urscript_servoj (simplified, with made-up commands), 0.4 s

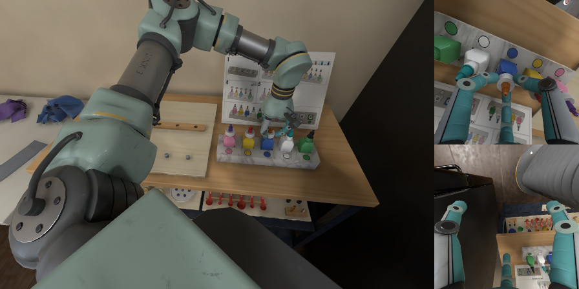R joints 155 48 -138 130 -80 88 124, 335 -255 1122, 0 0 -100, 0 100 0, 142, tips 0 -82 147, 71 41 147, -71 41 147. L joints 111 33 -121 95 -97 83 -153, 527 197 974, 0 0 -100, -100 6 0, 28, tips 0 21 146, 20 -12 146, -18 -11 146. Torso joints 370. Base. Head 41 49. Camera 84 50 1402, 50 43 -75, 65 -76 0
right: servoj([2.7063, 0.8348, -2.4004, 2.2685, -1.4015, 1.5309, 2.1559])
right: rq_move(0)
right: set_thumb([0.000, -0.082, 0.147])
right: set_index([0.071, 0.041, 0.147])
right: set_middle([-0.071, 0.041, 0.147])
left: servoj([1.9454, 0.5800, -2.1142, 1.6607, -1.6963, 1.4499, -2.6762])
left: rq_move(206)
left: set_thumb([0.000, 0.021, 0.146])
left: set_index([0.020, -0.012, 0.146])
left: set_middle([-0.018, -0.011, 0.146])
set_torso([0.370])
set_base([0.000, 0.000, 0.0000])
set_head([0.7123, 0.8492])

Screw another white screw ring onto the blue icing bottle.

right: servoj([2.7071, 0.8353, -2.4004, 2.2692, -1.4015, 1.5312, 2.1562])
left: servoj([1.9355, 0.5791, -2.1012, 1.6585, -1.7085, 1.4621, -2.3394])
left: rq_move(191)
left: set_thumb([0.000, 0.025, 0.146])
left: set_index([0.023, -0.014, 0.146])
left: set_middle([-0.021, -0.012, 0.147])
set_base([0.000, 0.000, 0.0002])
set_head([0.7098, 0.8494])
